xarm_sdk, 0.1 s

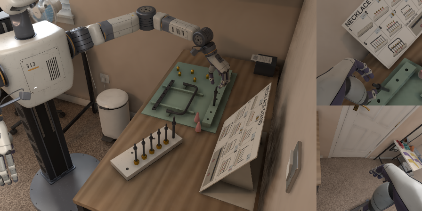R 443 -298 241, 0 -1 -100, 91 -41 0, 96, tips 15 -12 123, 21 106 124, 4 106 125, -13 107 122, -28 104 102. L 592 574 161, 0 0 -100, -100 -9 0, 26, tips 15 -26 124, 24 -67 125, 6 -67 125, -10 -40 66, -21 -39 59. Base. Camera 1135 -402 897, -54 57 -62, 73 68 -1
right.set_servo_cartesian([443.2, -298.0, 241.4, 180.0, 0.3, 65.7])
right.set_gripper_position(850)
right.move_thumb(14.9, -12.0, 123.1)
right.move_index(21.1, 105.7, 124.2)
right.move_middle(4.0, 106.3, 125.3)
right.move_ring(-12.5, 106.7, 121.6)
right.move_little(-28.1, 104.4, 102.2)
left.set_servo_cartesian([591.8, 574.2, 160.9, 180.0, -0.1, -84.7])
left.set_gripper_position(230)
left.move_thumb(14.9, -26.2, 124.3)
left.move_index(24.1, -67.3, 125.3)
left.move_middle(6.5, -67.2, 125.3)
left.move_ring(-10.0, -40.4, 65.7)
left.move_little(-21.4, -38.6, 59.3)
base.move(0.0, 0.0, 0.0)

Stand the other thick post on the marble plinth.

right.set_servo_cartesian([442.8, -298.6, 240.9, 180.0, 0.3, 65.7])
left.set_servo_cartesian([591.8, 574.3, 155.7, 180.2, 0.1, -84.8])
left.move_thumb(15.1, -26.7, 124.4)
left.move_index(24.1, -66.8, 125.5)
left.move_middle(6.5, -67.7, 125.4)
left.move_ring(-10.1, -40.6, 65.3)
left.move_little(-21.2, -38.6, 59.3)
base.move(0.0, -0.1, 0.0)
